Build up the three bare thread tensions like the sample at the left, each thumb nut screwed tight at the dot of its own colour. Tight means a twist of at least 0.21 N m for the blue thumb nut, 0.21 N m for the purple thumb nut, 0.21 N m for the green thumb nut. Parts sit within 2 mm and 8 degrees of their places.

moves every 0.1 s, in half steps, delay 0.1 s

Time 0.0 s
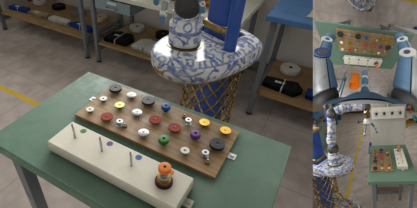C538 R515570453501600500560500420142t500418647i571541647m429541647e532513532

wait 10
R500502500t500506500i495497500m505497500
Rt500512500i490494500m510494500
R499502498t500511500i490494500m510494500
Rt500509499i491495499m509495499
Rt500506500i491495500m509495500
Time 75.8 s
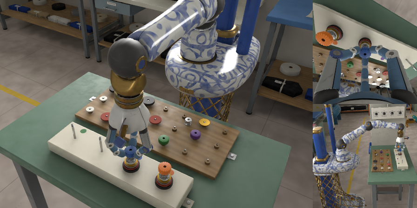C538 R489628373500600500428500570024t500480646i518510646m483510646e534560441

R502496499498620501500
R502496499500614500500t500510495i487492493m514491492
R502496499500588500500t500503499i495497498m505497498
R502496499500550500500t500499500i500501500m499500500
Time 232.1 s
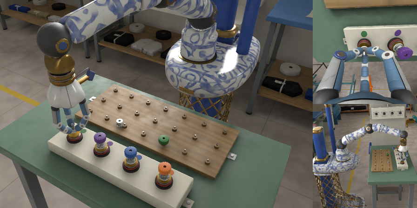C538 R448631396500600500547500412011t500486647i512506647m489506647e505557453

R500506500i480489487m519489487
Rt500510494i486492491m513492491
R500500500t500500498i497499497m502499497
Rt500493500i505504499m493504499
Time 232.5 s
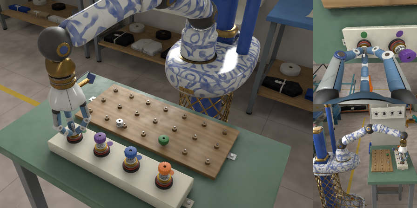C538 R448633396500600500547500412011t500486647i512506647m489506647e505557453

Rt500492501i507505500m492505500
Rt500493501i507505501m492505501
Rt500498500i504502501m496502501
Ri501500500m499501500
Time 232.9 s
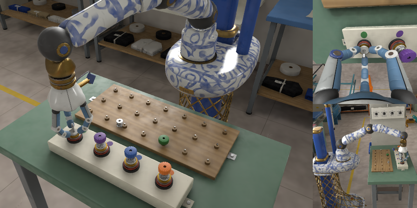C538 R448633396500600500547500412026t500479647i518511646m482510646e505557453

hold
hold
R500488500t500498500i501501500m499501500
R501472502
R505452506t500499500
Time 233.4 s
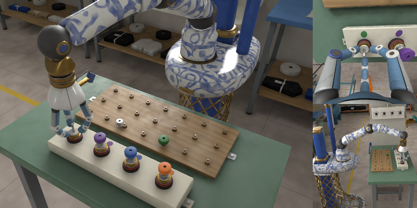C538 R448631396500600500547500412029t500478646i519511647m481511646e505557453

R515440513500498500500
R538452529500490500500
R559474545500480500500
R572496554502470499500
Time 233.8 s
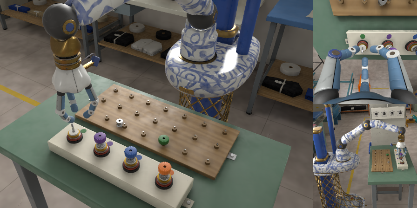C538 R454621401500600499551500414030t500477646i520512647m480512646e509548457

R576514557502464499500e556432540
R574528553502462499500
R569538552502460499500
R553546541502460499500
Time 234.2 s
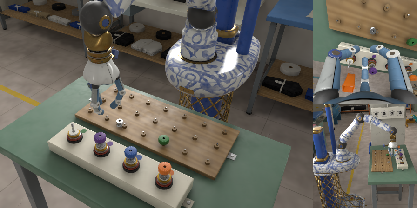C538 R470625413499600499573500431030t500477646i520512647m480512646e521532466

R537548527502462499500
R519538513502470499500
R508526507502482499500
R502514504502492499500
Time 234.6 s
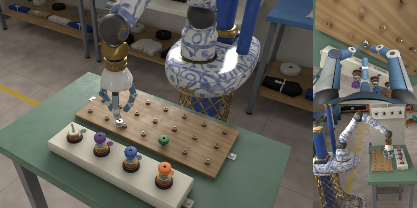C538 R477634418500600500588500452030t500477646i520512647m480512646e523529470

hold
hold
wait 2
R500510500
R500522500
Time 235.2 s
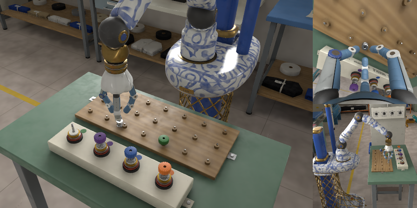C538 R477635418500600500589500454030t500477646i520512647m480512646e523529469

R499530498
R499530498
R500526500
R500520500t500501500i499499500m501499500
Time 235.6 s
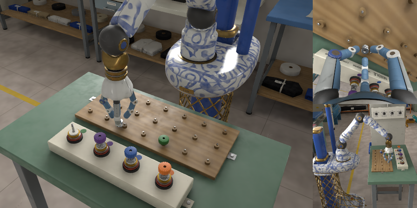C538 R477641418500600501589500454030t500477646i520512647m480512646e521532467

R501514502t500503499i496497498m504498499
R501508502t500501500i499499500m501499500
Rt500502499i497498499m503498499
R500500500t500500501i501501501m499500501
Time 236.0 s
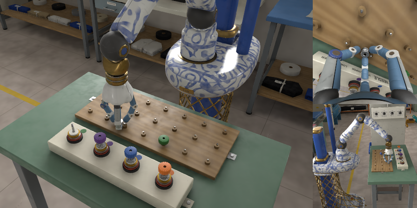C538 R477644418500600501589500454025t500479646i517510646m482510646e520533466

Rt500501501i499499501m501499501
R500500500t500503501i497498501m503498501
Rt500505500i496498500m504498500
Rt500506500i495497500m505497500
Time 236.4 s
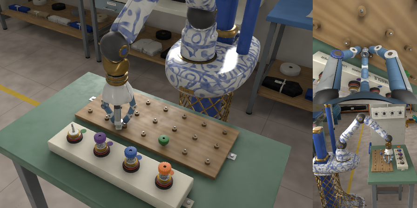C538 R477644418500600501589500454021t500481647i516509647m484509647e520533466

Rt500506500i495497500m505497500
Rt500502499i496498498m504498498
Rt500505496i493496495m507496495
hold
Rt500505497
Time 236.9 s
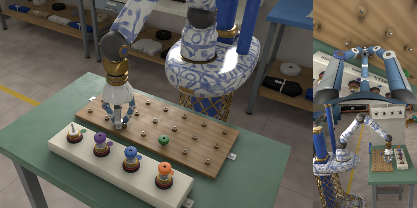C538 R477644418500600501589500454016t500484647i514508647m486508647e520533466

Rt500504498i494496497m506497497
hold
hold
R500488500
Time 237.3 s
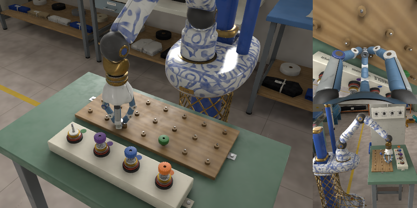C538 R477645418500600501589500454016t500484646i514508646m486508646e520533466

R500472500
R497448499
R493428494
R476420482500502500500
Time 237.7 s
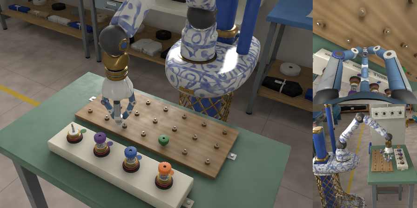C538 R477638418500600500589500454016t500484646i514508646m486508646e522531468

R459426471500506500500e495506494
R443444459500510500500
R432462450500512500500
R423480446500514500500
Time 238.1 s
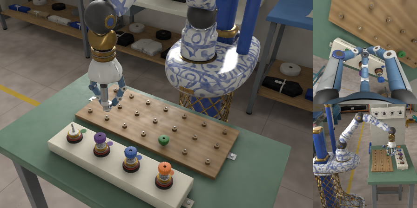C538 R469623412500600500587500450016t500484646i514508646m486508646e520531468

R423494446500514500500
R433504452498512501500
R446510461498512501500
R466514474498510501500
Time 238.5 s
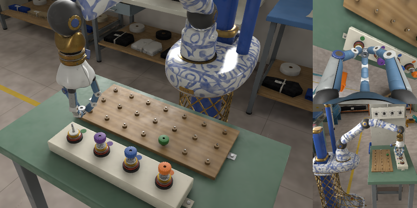C538 R453620400500600501581500442016t500484646i514508646m486508646e508546459

R482516486498506501500
hold
R497502499
hold
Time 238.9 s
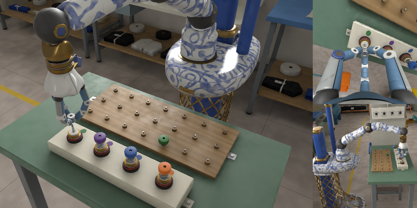C538 R448623397500600500578500438016t500484646i514508646m486508646e504554456

R500500500
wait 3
R500502500
R500506500
R500510500
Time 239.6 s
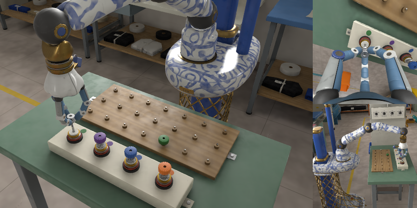C538 R448623397500600500578500438016t500484646i514508646m486508646e504554456

R500510500
R500508500
R500506500
R500506500
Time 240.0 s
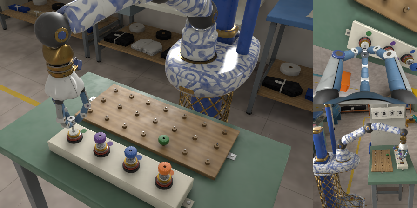C538 R448625397500600500578500438016t500484646i514508646m486508646e504554455

R500508500
R500510500
R501508502
R501506502
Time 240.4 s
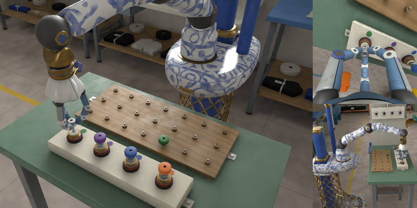C538 R448627397500600500578500438016t500484646i514508646m486508646e504555455

hold
R498502501
R497502499
R499502498
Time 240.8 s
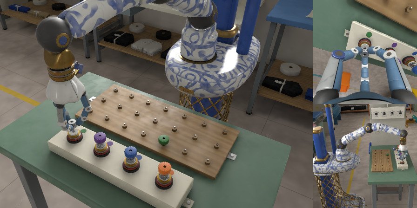C538 R448628397500600500578500438016t500484646i514508646m486508646e504555455

Ri493497497
R503500501
R503504501
R502508499
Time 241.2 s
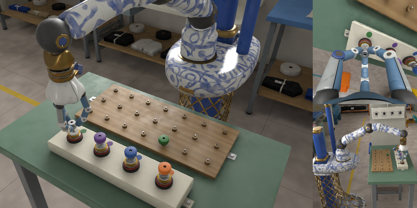C538 R448628397500600500578500438016t500484646i514508646m486508646e504555455

R500510500
R500510500
R500510500
R498510501
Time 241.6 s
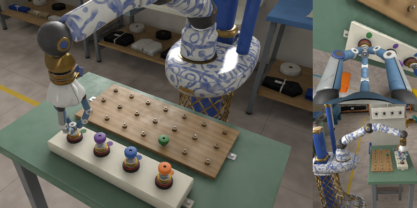C538 R448630396500600500578500438016t500484646i514508646m486508646e503555455

hold
R500502500t500503499i495498498m504498499
Rt500501500i499499500m501500500
Rt500499500i501500500m499500500
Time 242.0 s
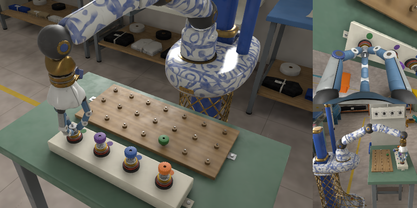C538 R448632397500600500578500438016t500484646i514508646m486508646e503556455

Rt500498500i501501500m499501500
Ri502501499m498501499
Rt500498500
Ri502501500
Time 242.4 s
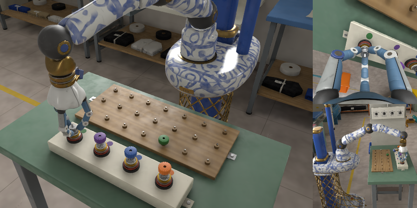C538 R448632396500600500578500438020t500482646i515509646m484509646e503556455

Rm499501500
Rt500499500m499501501
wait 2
R501486502t500496500i504502500m496502500
R503472501500498500500t500493500i507504500m494504500
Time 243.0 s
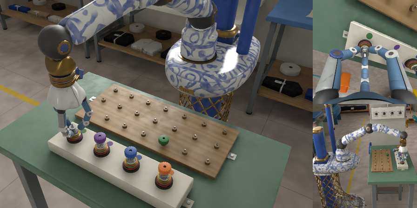C538 R448632397500600500578500438025t500479646i517510646m482510647e503556455

R512456501500488500500
R529448502500474500500
R558456501500462500500
R583474503502454499500e556442516
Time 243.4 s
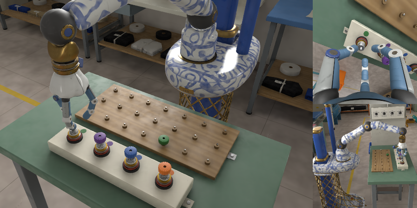C538 R453622397500600499586500449038t500473646i524513646m477514647e506551457

R595490504502450499500
R598500502502450499500
R599506504502450499500
R598512502501450497500
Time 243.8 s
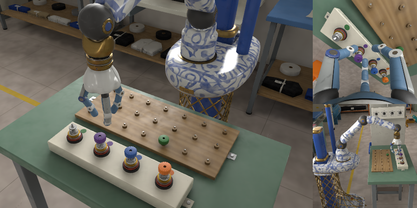C538 R474621398499600500599501484039t500473646i524514646m477514647e518538461

R597516503501450497500
R595520504500450500500
R594526502500450500500
R589532502502450499500
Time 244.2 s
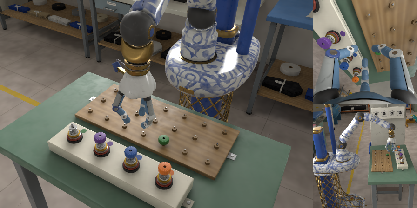C538 R495625399499600500597501523039t500473646i524514646m477514647e526531466

R573538501502450499500
R556540502499452498500
R531532501499462498500
R512522501500476500500e503506492
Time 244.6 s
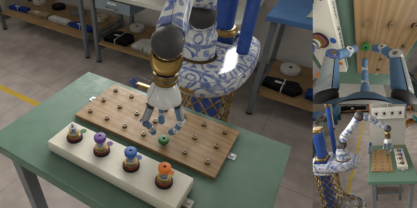C538 R510633399500600500583500556039t500473646i524514646m477514647e530529467

R503512501500488500500e504504494
hold
R500500500
hold
hold
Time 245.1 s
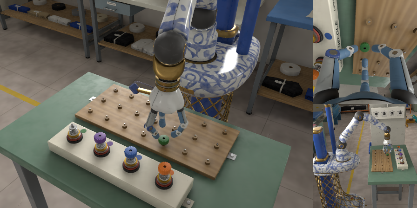C538 R510635399500600500578500563039t500473646i524514646m477514647e530530466

hold
R500508500
R500520500
R500526500
R500526500
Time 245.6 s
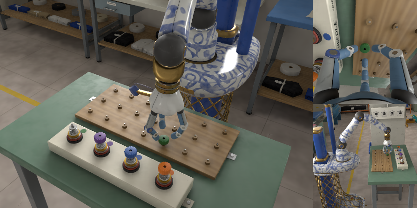C538 R511637399500600500578500563039t500473646i524514646m477514647e530531465

R498522501
R498516501t500501500i498499500m501499500
R500512500t500503499i496498499m505497498
R500508500t500501500i499499500m501499500
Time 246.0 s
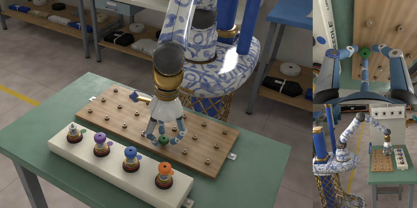C538 R510642399500600500578500563038t500473646i524514646m477514647e529533463

hold
hold
Rt500502500i498499500m502499500
Rt500504500i496498500m504497500
Rt500504500m504497500
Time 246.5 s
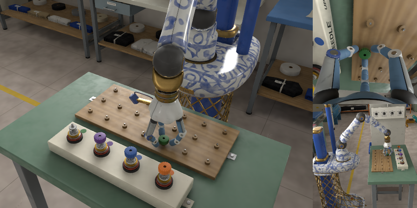C538 R510643399500600500578500563035t500474646i522512646m478513647e529533462

Rt500504500i496498500m504497500
Rt500504500i496498500m505498500
Rt500502499i497499499m504498498
Rt500504498i494497497m507496496
